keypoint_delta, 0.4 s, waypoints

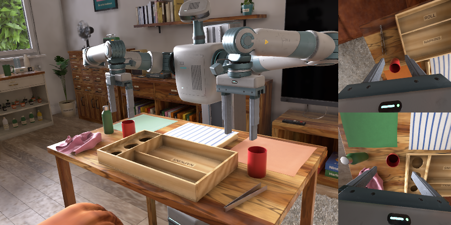R -219 319 1144, -1 100 0, 66 0 -75, 128. L 188 298 770, 1 100 -2, -67 2 75, 74. Base. Camera 460, -2 28 96, 100 6 0

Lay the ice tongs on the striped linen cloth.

R500500500500500499500501499 L499610411516498493480502514
